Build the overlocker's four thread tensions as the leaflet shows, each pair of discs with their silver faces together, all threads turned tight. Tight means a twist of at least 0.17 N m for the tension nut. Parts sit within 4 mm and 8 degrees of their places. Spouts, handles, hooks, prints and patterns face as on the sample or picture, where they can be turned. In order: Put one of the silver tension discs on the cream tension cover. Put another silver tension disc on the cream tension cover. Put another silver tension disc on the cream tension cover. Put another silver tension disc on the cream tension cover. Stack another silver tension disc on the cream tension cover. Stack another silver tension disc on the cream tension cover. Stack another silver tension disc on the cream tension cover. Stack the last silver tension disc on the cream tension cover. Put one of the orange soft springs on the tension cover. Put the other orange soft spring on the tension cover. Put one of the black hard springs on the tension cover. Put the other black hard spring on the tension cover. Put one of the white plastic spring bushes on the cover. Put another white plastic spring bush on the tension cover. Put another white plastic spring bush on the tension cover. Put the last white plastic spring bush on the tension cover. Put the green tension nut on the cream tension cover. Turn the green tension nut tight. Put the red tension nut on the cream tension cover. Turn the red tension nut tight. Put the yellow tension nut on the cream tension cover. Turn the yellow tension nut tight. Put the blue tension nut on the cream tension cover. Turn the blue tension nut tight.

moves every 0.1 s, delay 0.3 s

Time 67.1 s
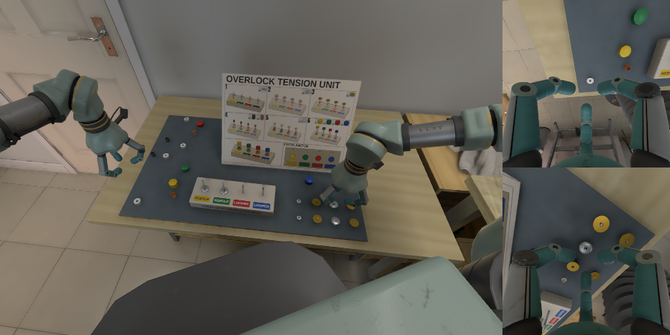C552 R566650338500600500490500401036t500474633i522513632m477513633e620555310 L411630353500600500595500532036t500526633i523487633m478487633e392557286 E482551

R499519499
R499523499t500504500i497498500m504498500
R499521499t500505500i496497500m505498500
R500514499m505498500
R499506499t500504500i496498500m505497500
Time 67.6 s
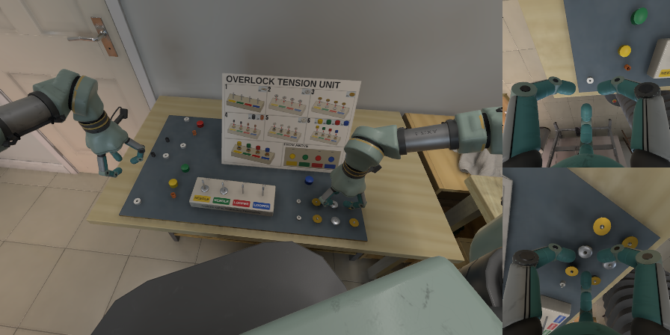C552 R566656338500600500489500401035t500475633i522513632m478513633e618558311 L411630353500600500595500532036t500526633i523487633m478487633e392557286 E482551

Rt500503500i496498500m504497500
Rt500503500i496498500m504497500
Rt500501500i496498500m502499500
Rt500499499i496498500m500500499
R500499499i496497500
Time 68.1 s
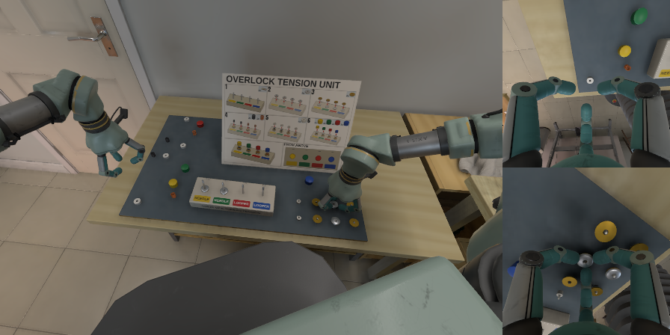C552 R566660338500600500489500401021t500480633i516509633m484509633e617560312 L411630353500600500595500532036t500526633i523487633m478487633e392557286 E482551

Rt500502498i498499498m503498498
Rt500505498i497498497m506496497
Rt500506498m507496497
Ri496497497
hold
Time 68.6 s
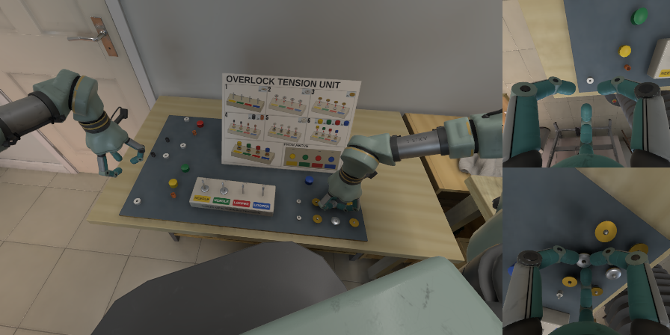C552 R566660338500600500489500401020t500480632i513508633m484509633e617560312 L411630353500600500595500532036t500526633i523487633m478487633e392557286 E482551

hold
R500495499
R500492499
R499487499
R498483498i495496496m506496496e501492500
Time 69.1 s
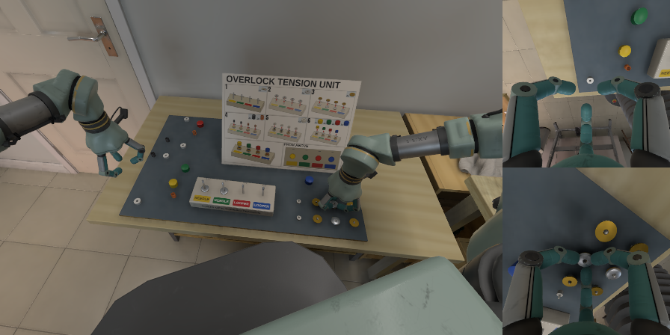C552 R566660338500600500489500401019t500481633i514508633m485509633e617560312 L411630353500600500595500532036t500526633i523487633m478487633e392557286 E482551

R494473499e502487500
R488463500500501500500m506495496e500484502
R473458502i494496496e491484511
R459459502e477485523
R446468503t500506497
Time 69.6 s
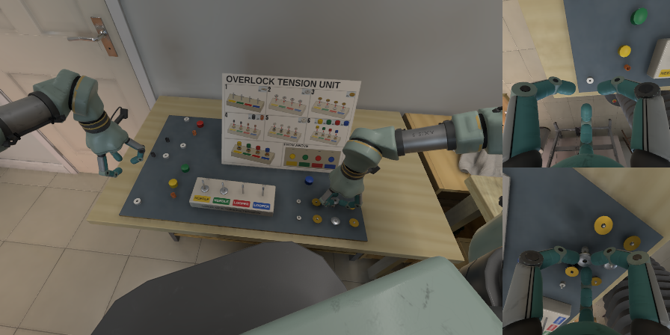C552 R565653338500600500489500401019t500481633i514508633m485509633e618557311 L411630353500600500595500532036t500526633i523487633m478487633e392557286 E482551

R440477504i494496495m507495495
R436486504
R434492505500501500500t500506496
R434496505
R434498504i493495495e439505530
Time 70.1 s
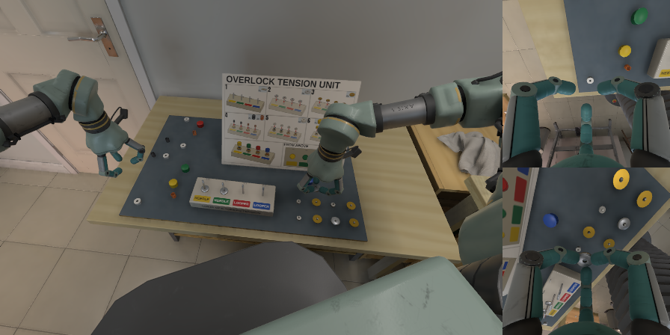C552 R545639340500600500489500401019t500480633i514508632m485509633e609551321 L411630353500600500595500532036t500526633i523487633m478487633e392557286 E482551

R434499504e438504526
R435500504e436503522
R439503504500501501500e441509516
R445502503e448509511
R459503502
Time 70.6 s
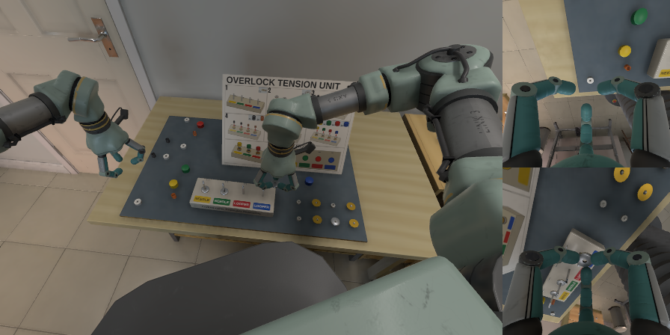C552 R516638342500600500488500401019t500480633i514508632m485509633e584552335 L411630353500600501595500532036t500526633i523487633m478487633e392557286 E482551

R474506501
R489504500
hold
R500499499
hold
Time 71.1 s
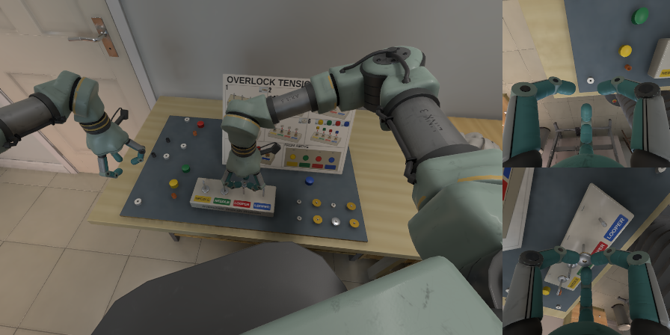C552 R497640344500600500487500401019t500480633i514508632m485509633e563556340 L412631353500600500595500532036t500526633i523487633m478487633e392557286 E482551

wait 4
R501499499
R501501499
R501502499
R501504499
R500504499
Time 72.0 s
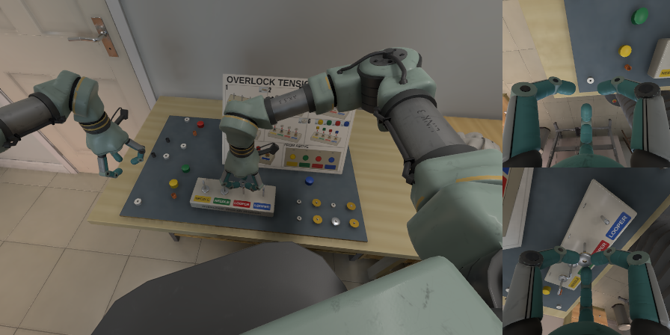C552 R496641344500600500487500401019t500480633i514508632m485509633e562556340 L411630353500600500595500532036t500526633i523487633m478487633e392557286 E482551

R500505499
R500505499
R501507499
R501512499
R501517499
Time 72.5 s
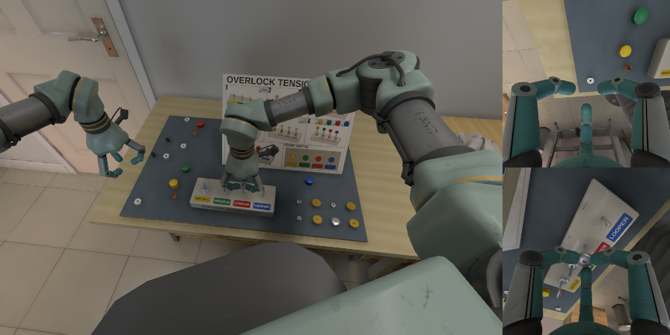C552 R496643344500600500487500401019t500480633i514508632m485509633e562558340 L412630353500600500595500532036t500526633i523487633m478487633e392557286 E482551

R500521499
R500521498t500505497i495496496m505496496
R500516499t500502499i498499499m502499499
R501510499t500499500i501500500m499500500
Rt500498500i502501500m498501500
